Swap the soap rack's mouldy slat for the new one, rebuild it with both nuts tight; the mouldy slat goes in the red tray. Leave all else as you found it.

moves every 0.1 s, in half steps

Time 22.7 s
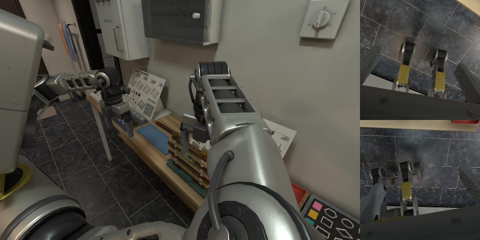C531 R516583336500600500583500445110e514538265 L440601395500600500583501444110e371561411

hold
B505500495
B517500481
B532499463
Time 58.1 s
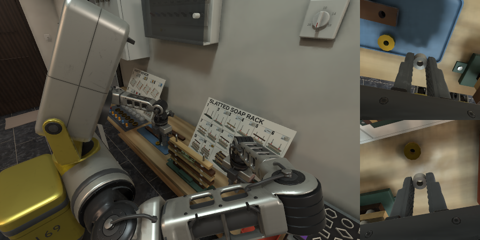C531 R551653364499600499566500425019e547569297 L475653435499600500566500425019e406586452

R498570500 L500562502
R498538500 L500532500
R500514500500500500525 L500514498500500498525
hold
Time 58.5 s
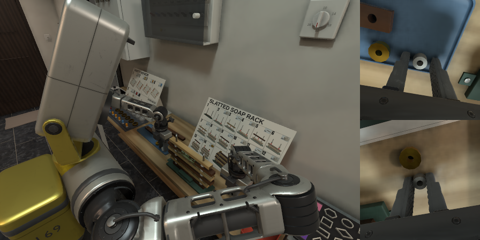C531 R551660364500600500566500425019e547573299 L475659435500600500566499424044e406590452

R500500500 L500500500
hold
hold
hold
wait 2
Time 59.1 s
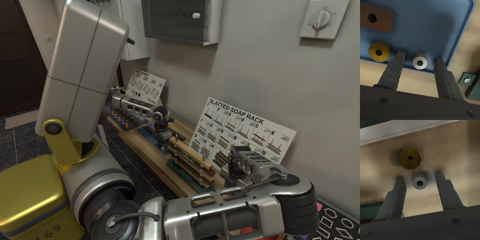C531 R551660364500600500566500425044e547573299 L476659435501600500566499425044e406590452

R500488500 L500480500
R500474500 L500456500500498500500
R500456500 L502422498500484502500e500464502
R500444500e497482495 L505396495500468502500e502452500
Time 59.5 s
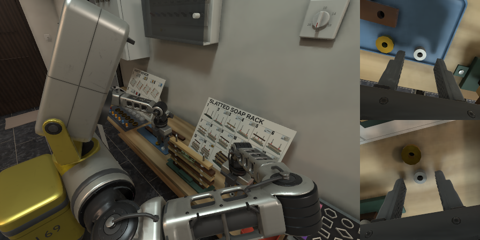C531 R551655364499600500566500425044e547571298 L476650435500600500569500428044e406586452

R500450500e496478487 L511382484500452500500e511448496
R500468498e495482491 L519382471500440500500
R500484498 L534388453500432500500
R500496500 L547402437500426502500
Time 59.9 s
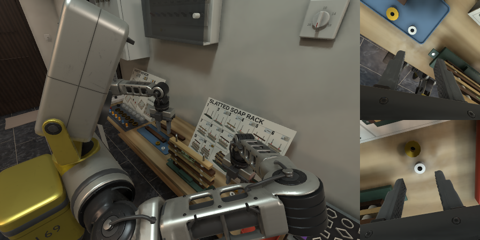C531 R551647364500600500566500425044e546567296 L480625429501600500593499463044e411575451

L558420421498422502500
L566438410498420500500
L569452404500422500500e593450455
L571464403500426500500e593452445
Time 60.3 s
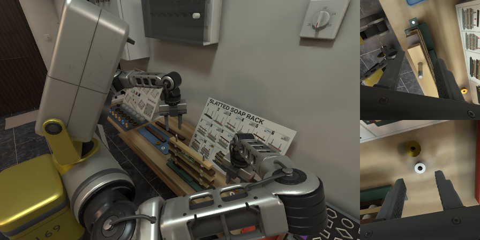C531 R551647364500600500566500425044e546567296 L492611413500600500599500513044e430564443

L569482406500434500500e585468443
L561504417498444500500e574486448
L543542440498456498500e553504464
L526572464500466498500
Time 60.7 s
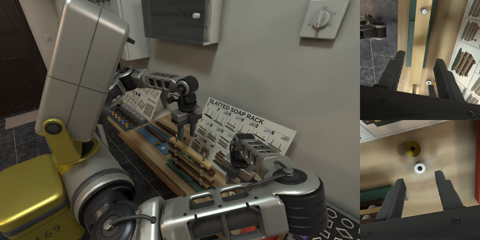C531 R551647364500600500566500425044e546567296 L506611392500600500581500559044e446560432

L513576484500480500500
L505562495
L500538500
L498516500498500498474
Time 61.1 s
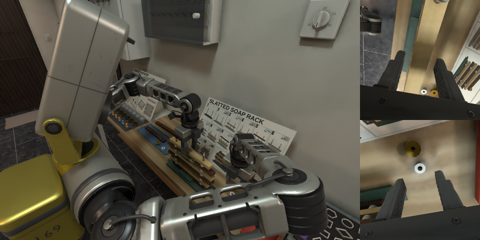C531 R551647364500600500566500425044e546567296 L508624390500600500575500566044e449566432

hold
L500500500500500500500
hold
L500500500500500500494
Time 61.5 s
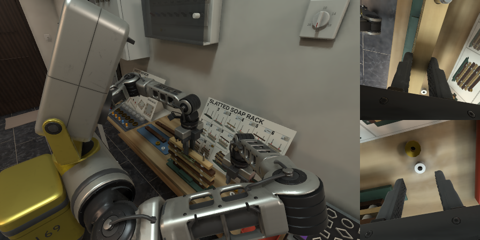C531 R551647364500600500566500425044e546567296 L508625390500600500575500566023e449566432

hold
hold
L500490502
L500478500
L500460500
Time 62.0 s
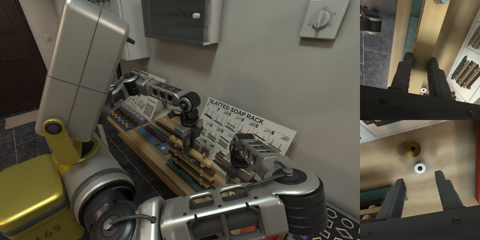C531 R551647364500600500566500425044e546567296 L508621390500600500575500566023e449565432

L500446500
L500440500
L502440500
L511446508
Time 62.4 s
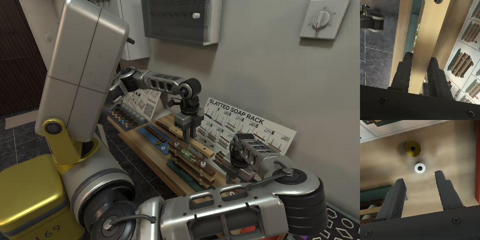C531 R551647364500600500566500425044e546567296 L508609390500600500575500566023e448560431

L521456518
L539484535
L553514548
L553550548
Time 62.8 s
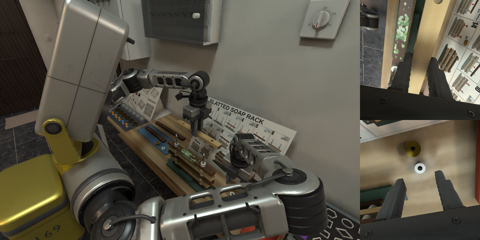C531 R551647364500600500566500425044e546567296 L517607398500600500575501566023e451560428

L546576540
L532600528
L521614518
L510620510
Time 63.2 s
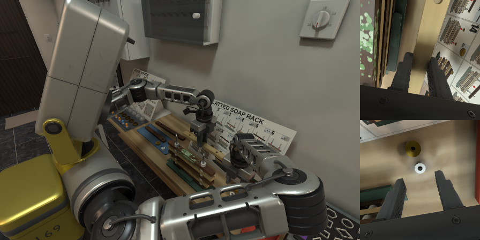C531 R551647364500600500566500425044e546567296 L524629404500600500575500566023e455571428

L505618505e505552505
L502616500
L500610498
L498586500
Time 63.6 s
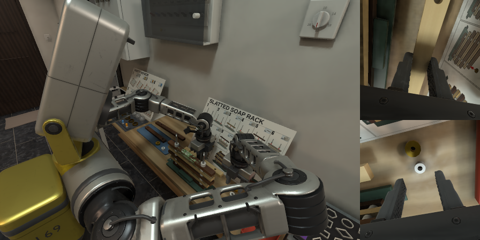C531 R551647364500600500566500425044e546567296 L524654404500600500575500566023e457583428

L500558502
L500532500
L500514500500500500521
L500502500
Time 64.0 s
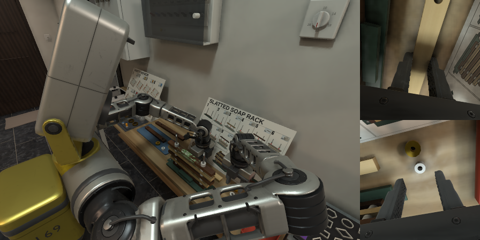C531 R551647364500600500566500425044e546567296 L524660404500600500575500566038e458587427

hold
hold
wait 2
L500482500
L500458500500504500500
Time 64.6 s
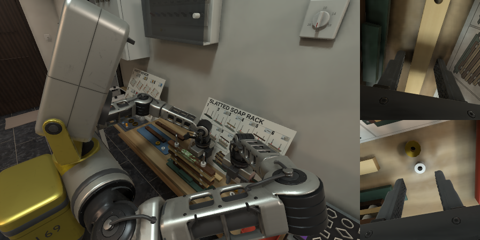C531 R551647364500600500566500425044e546567296 L524659404500600500575500566044e458587428

L500426500500516500500
R500496500 L500402500500532500500
R500482500 L498384500500554500500
R498460502 L494378499500572500500
